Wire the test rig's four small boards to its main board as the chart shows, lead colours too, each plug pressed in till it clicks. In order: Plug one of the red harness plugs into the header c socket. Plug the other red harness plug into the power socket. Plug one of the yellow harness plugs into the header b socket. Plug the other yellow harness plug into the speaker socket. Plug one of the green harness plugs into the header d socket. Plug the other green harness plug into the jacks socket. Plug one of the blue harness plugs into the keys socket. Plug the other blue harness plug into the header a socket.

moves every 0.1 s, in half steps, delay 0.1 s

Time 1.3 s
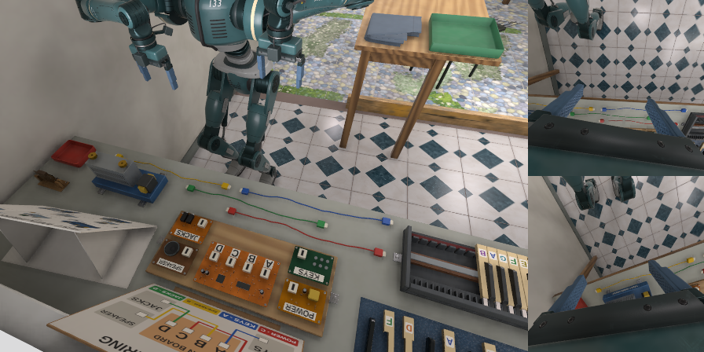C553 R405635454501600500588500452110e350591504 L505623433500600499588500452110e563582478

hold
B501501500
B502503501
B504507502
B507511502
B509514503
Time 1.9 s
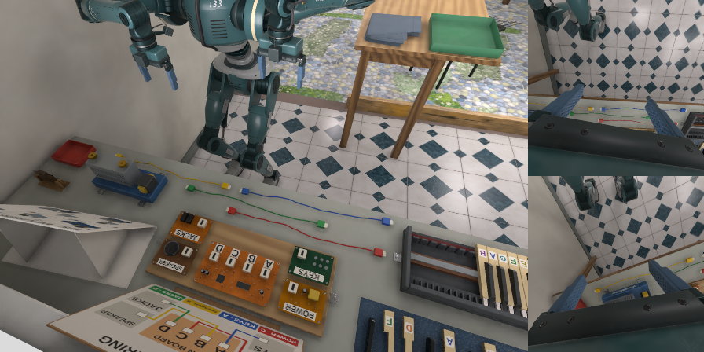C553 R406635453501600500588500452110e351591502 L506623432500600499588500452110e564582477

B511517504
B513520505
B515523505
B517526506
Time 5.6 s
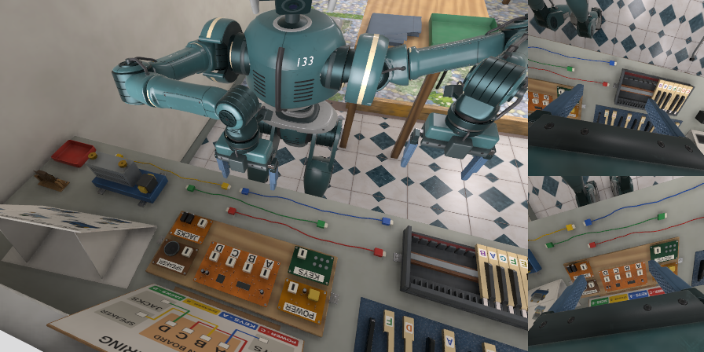C553 R483635349500600500594500466110e420591390 L584623344500600499594500466110e635582398

E461507
E440511
E437511
E454508
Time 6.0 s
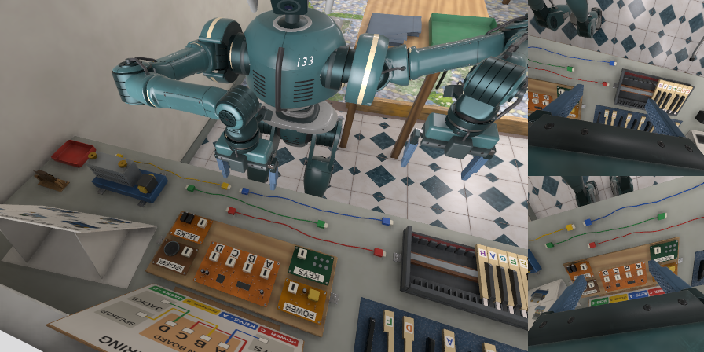C553 R483635349500600500594500466110e420591390 L584623344500600499594500466110e635582398

hold
hold
hold
hold
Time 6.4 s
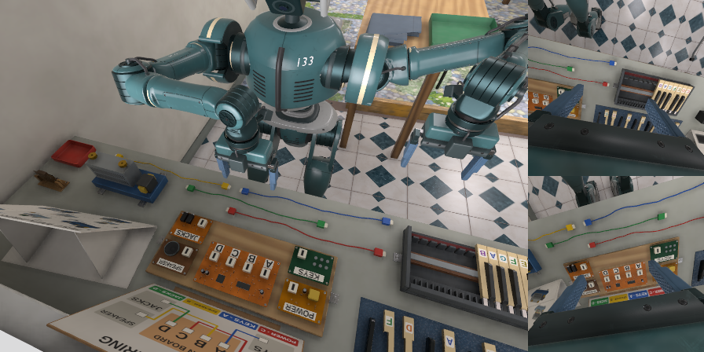C553 R483635349500600500594500466110e420591390 L584623344500600499594500466110e635582398

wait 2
R483502506500502500460
R464504511499510496460
R441506519499530490460
R424508525498552484460
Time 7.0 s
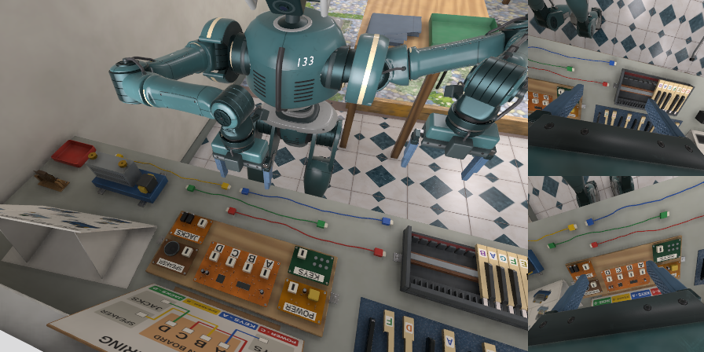C553 R479635350501600500593499463098e417591392 L584623344500600499594500466110e635582398

R416510527498568477460
R414510526501578472460
R416510526506580468467
R416512527510580469500
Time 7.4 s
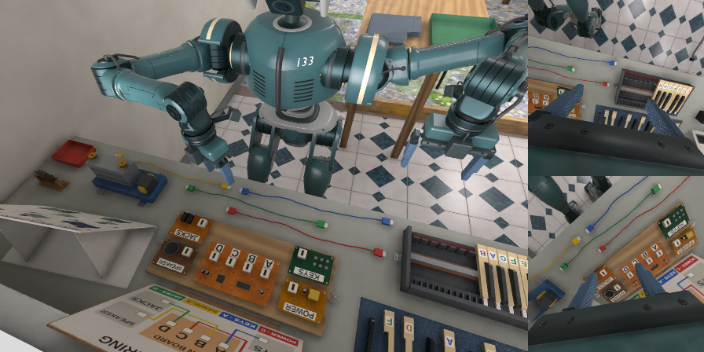C553 R462637356516599495565485426062e398597407 L584623344500600499594500466110e635582398

R416510527514580467500e439524604
R416510527516578467500
R416510526520574465500
R419510524520568467500
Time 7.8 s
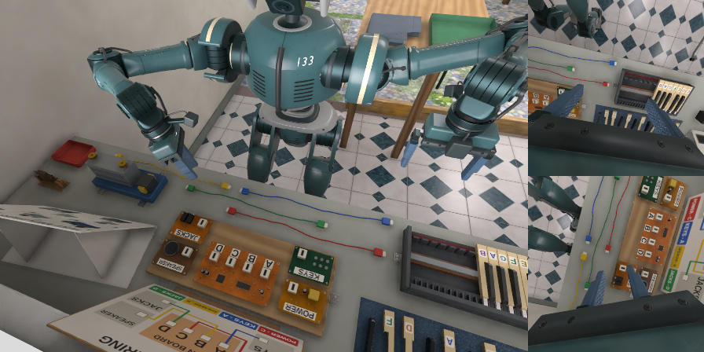C553 R444639362535593488508484402038e384603430 L584623344500600499594500466110e635582398

R427508522517550475500
R439506519512530485500
R458504513506514494500
R475504509503504497500
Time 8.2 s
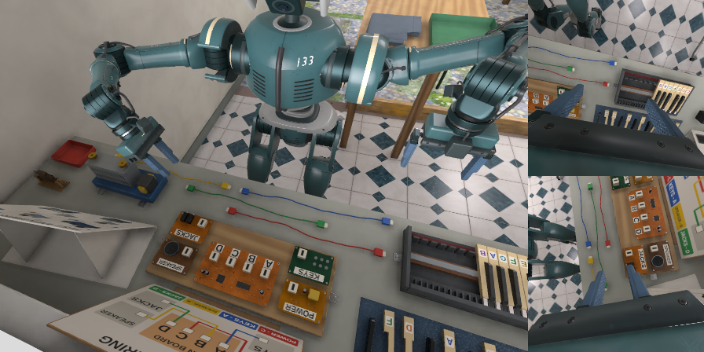C553 R428641366546587483468498405038e380607446 L584623344500600499594500466110e635582398

R489502504
R496500501500500500500
hold
R502500499
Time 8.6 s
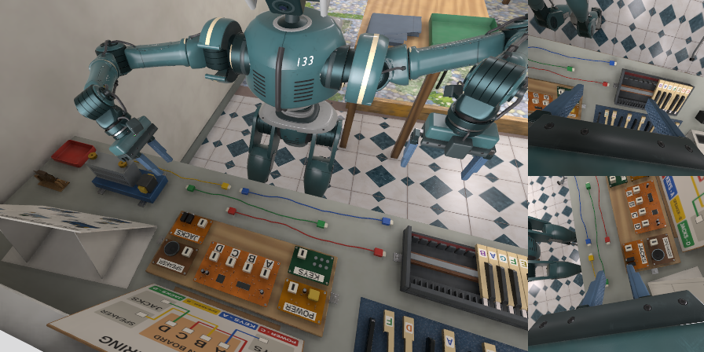C553 R425642368547586483466500406038e380607448 L584623344500600499594500466110e635582398

hold
hold
hold
L498504494498500501500
L495512487495500504500
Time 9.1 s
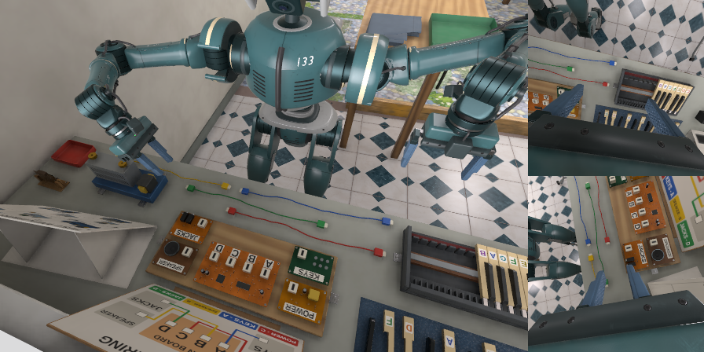C553 R425642368547587483466500406038e380607448 L584623344500600499594500466110e635582398

L492520477491498505500
L487526469487498507500
L482534460486498509500
L476540451483498512500e508544480
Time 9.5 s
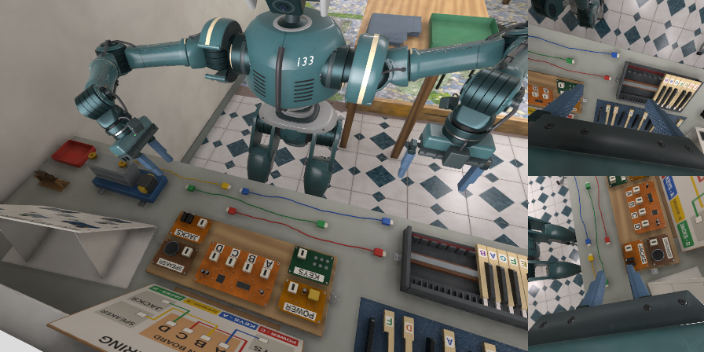C553 R425642368547587483466500406038e380607448 L582628338496600492594501467110e636585396

L469544443477500514500e506554475
L461548437474500518500e504554475
L451550434471500521500e502558476
L439550435468502524500e499568473
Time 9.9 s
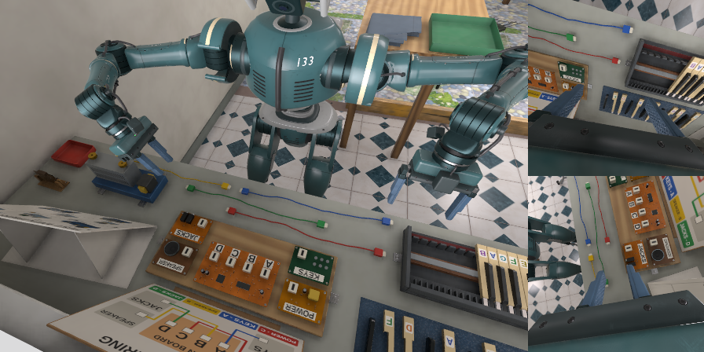C553 R425642368547587483466500406038e380607448 L575638326485596476594507467110e637595391

L426546435467506527500e497578473
L412540438465508532500e490578472
L398534445461510535500e484582474
L386520453458514536500e481582475
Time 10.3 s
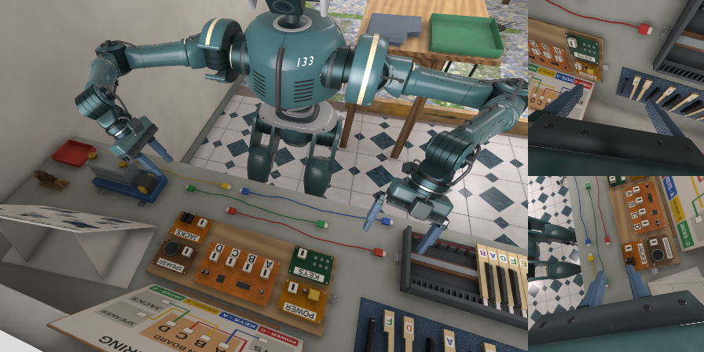C553 R425642368547587483466500406038e380607448 L559647313465582456590517460110e636611385

L385500462455518535500e474578475
L391478467446524528500e473566478
L404456468436528516500e473552478
L415438471425532503500e472538476
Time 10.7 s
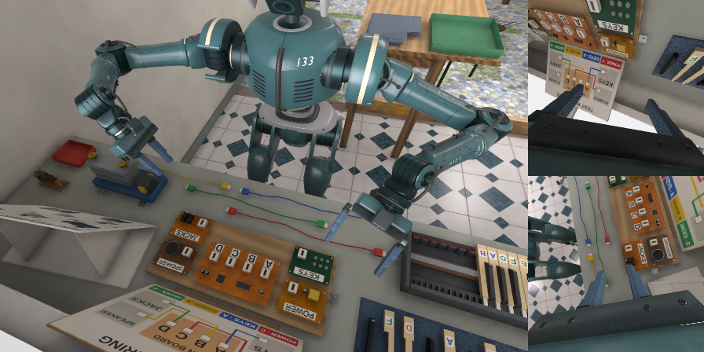C553 R425642368547587483466500406038e380607448 L535646304442553439578518441110e630628380

L422428477414532492500e474526473
L424420489407532484500e473518471
L422418507404534481500e472514470
L418422527403536477500e472508468
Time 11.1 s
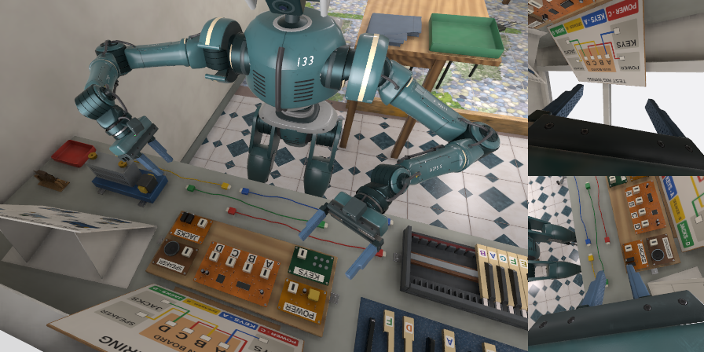C553 R425642368547587483466500406038e380607448 L518631301428516433561469427110e624635374

L414432545402536475500e469506466
L414442562402536475500e469504466
L415456577402536475500e466498465
L417472589402536475500
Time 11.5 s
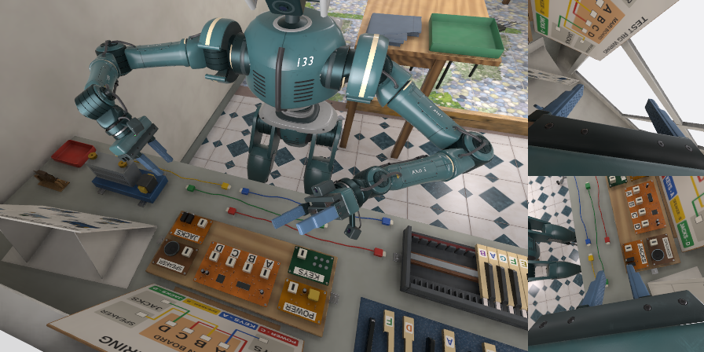C553 R425642368547587483466500406038e380607448 L500617311412489453533416458110e618636367

L422490598401536473500
L432510601404538475500
L439526598408538473500e468486469
L450542592412536474500e468484471
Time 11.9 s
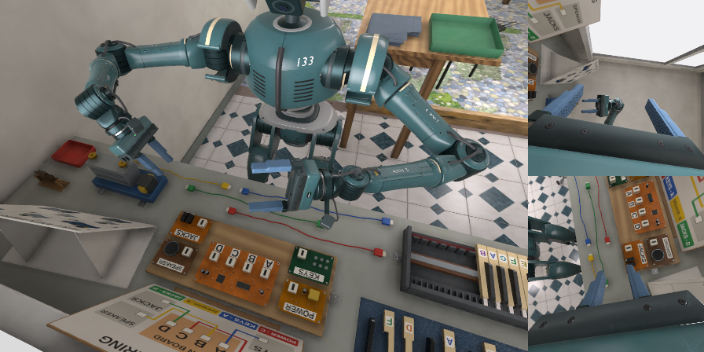C553 R425642368547587483466500406038e380607448 L484616332402486490512403521110e610634359

L460554584415536475500
L471562574419536476500
L482568562424536476500
L490570550428534477500
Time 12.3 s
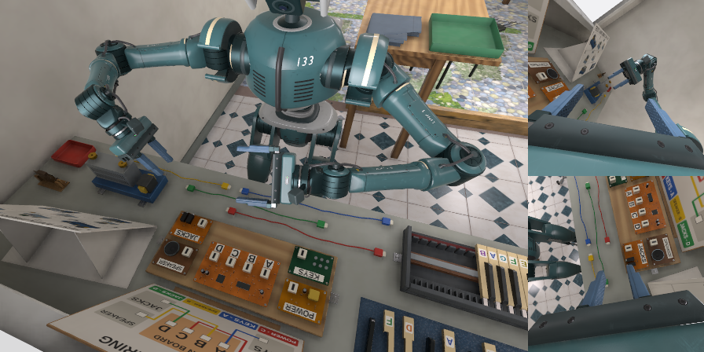C553 R425642368547587483466500406038e380607448 L475628349402508518508432572110e604631353

L496570537435530478500
L500566525441528478500
L505562515448526480500
L507554508454524483500
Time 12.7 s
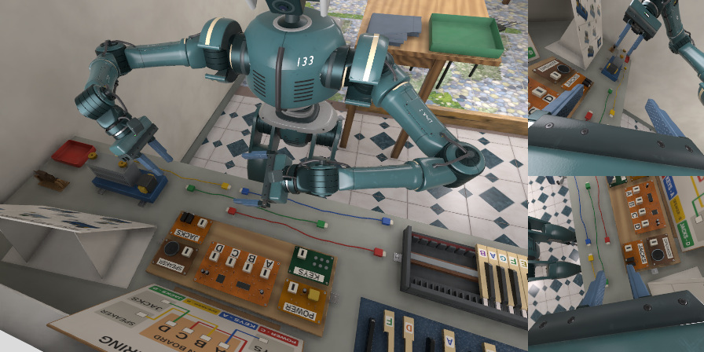C553 R425642368547587483466500406038e380607448 L475643357411535529519470593110e599626349

L510548503460520484500
L510538499467516486500
L508530497474514488500
L505522496480510492500
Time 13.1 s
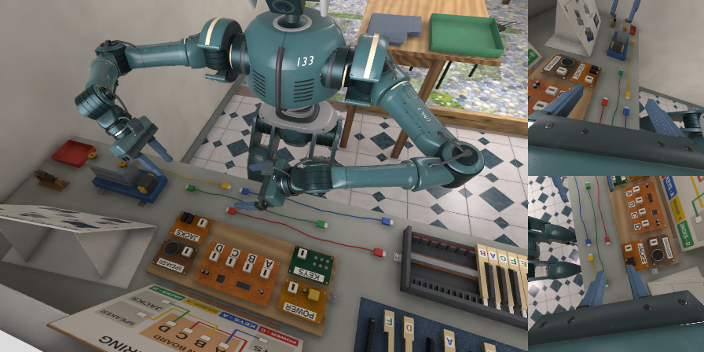C553 R425642368547587483466500406038e380607448 L477653357420553529530494595110e596623347

L505514496488506496500
L504506499495502498500
hold
hold
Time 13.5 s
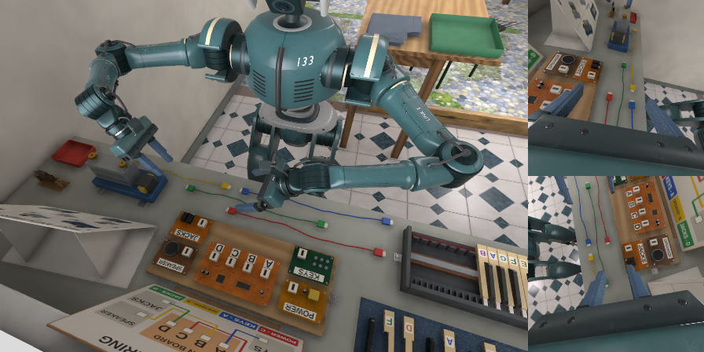C553 R425642368547587483466500406038e380607448 L477655356423557528534500594110e595622346

L498502501500500500460
L494514502500500500460
L489532504500500500460
L484560508500500500460
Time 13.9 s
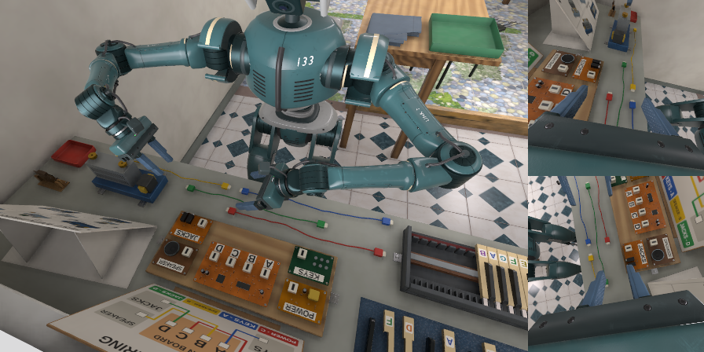C553 R425642368547587483466500406038e380607448 L477657357423557528534500594092e594622346

L478578510500500500460
L477578508500500500460
L480566509
L487548507
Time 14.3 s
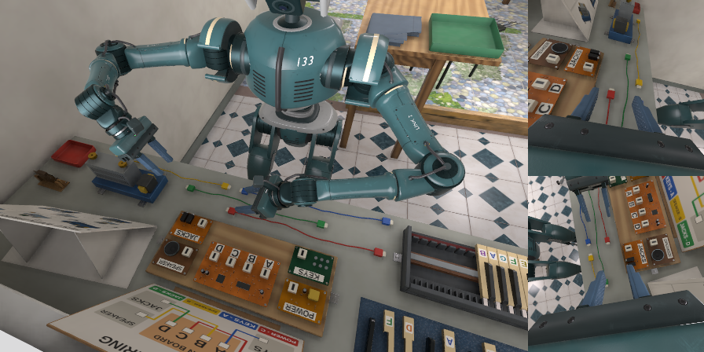C553 R425642368547587483466500406038e380607448 L472673358423558528534500594056e589630346

L492530503
L494520502
L496512501
L498508501
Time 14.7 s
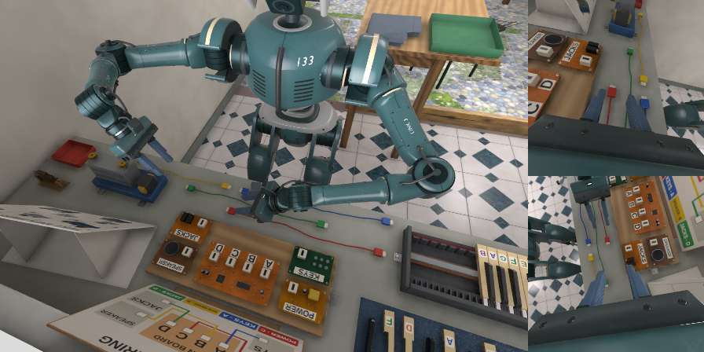C553 R425642368547587483466500406038e380607448 L470679359423558528534500594038e587634347

hold
hold
L500500500
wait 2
L486512503500498500492
L472526504
